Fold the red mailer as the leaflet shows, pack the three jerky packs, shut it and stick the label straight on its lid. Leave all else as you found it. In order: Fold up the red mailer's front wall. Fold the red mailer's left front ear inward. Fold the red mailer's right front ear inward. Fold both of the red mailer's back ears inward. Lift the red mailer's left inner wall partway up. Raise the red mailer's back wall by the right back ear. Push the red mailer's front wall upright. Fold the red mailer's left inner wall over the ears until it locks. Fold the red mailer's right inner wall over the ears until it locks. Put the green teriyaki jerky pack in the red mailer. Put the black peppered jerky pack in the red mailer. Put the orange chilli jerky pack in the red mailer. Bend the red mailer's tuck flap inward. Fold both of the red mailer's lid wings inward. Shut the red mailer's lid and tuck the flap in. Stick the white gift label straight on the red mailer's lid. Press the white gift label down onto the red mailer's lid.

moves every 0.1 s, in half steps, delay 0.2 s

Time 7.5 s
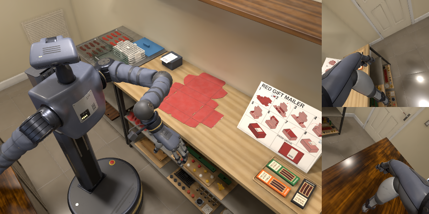C544 R344737334500600500586500449096t515488623i521606624m504606625r487607622l472604602e299735403 L499704396500600500414500551096t515512623i521394624m504394625r487393622l472396602e495681485

B556500500
B550500500
B543500500
B536500500
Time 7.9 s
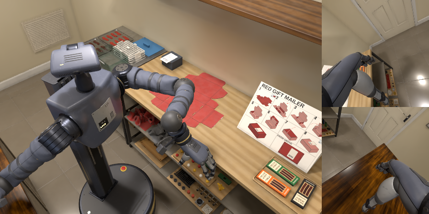C544 R367737320500600500586500449096t515488623i521606624m504606625r487607622l472604602e322735389 L523705382500600500414500551096t515512623i521394624m504394625r487393622l472396602e518681471

B528500500
B519500500
B511500500
B504500501
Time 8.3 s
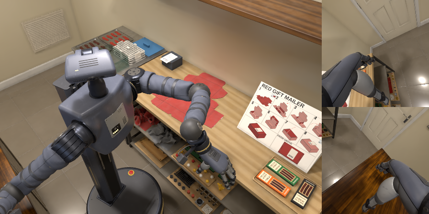C544 R381737311500600500586500449096t515488623i521606624m504606625r487607622l472604602e336735380 L537705374500600500414500551096t515512623i521394624m504394625r487393622l472396602e532681462

B500500506
B499500513
B499500521
R504500501 B500500528
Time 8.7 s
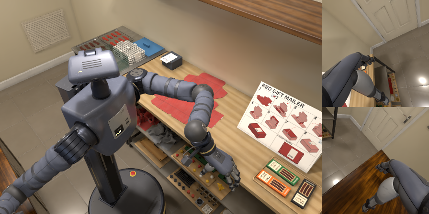C544 R384737310500600500586500449096t515488623i521606624m504606625r487607622l472604602e339735378 L539704373500600500414500551096t515512623i521394624m504394625r487393622l472396602e534681461

R504500501 L503500503 B500500535
B500500542
B500500548
R502498501 L501500503 B500500554
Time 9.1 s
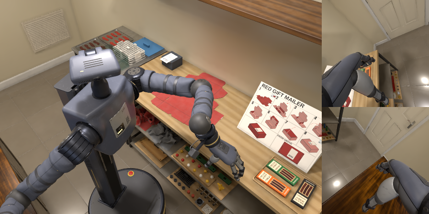C544 R397737308500600500590500456096t515488623i521606624m504606625r487607622l472604602e346735372 L546704384500600500410500544096t515512623i521394624m504394625r487393622l472396602e534681471

B500500559
B500500564
B500500568
B500500572
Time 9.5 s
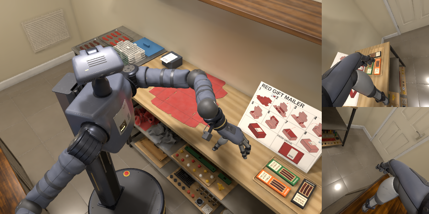C544 R422737306500600500596500471096t515488623i521606624m504606625r487607622l472604602e361735362 L557704406500600500404500529096t515512623i521394624m504394625r487393622l472396602e530681490

B500500576
B500500578
R502500501 L500500503 B500500580
B500500582
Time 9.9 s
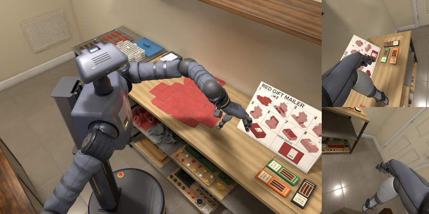C544 R456737311500600500600500493096t515488623i521606624m504606625r487607622l472604602e384735352 L565704437500600500400500507096t515512623i521394624m504394625r487393622l472396602e521681514

B500500583
B500500583
B500500583
B500500582
